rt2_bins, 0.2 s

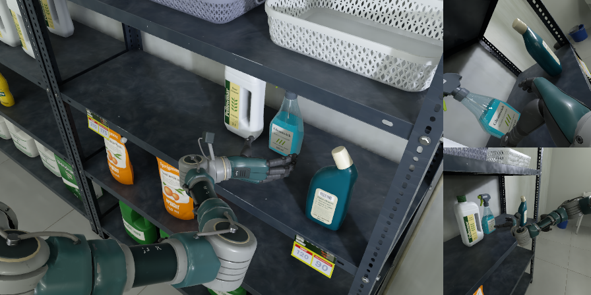R 729 -141 85, 99 5 -10, 5 -100 0, 96, tips 15 -17 120, 21 111 121, 4 112 123, -12 113 119, -28 108 100. Camera 14 -546 806, 58 47 -66, 63 -78 0

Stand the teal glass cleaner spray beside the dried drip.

0 136 131 128 128 129 128 0 128 128 128 128 128 128 128 128 128 128 128 128 128 129 127
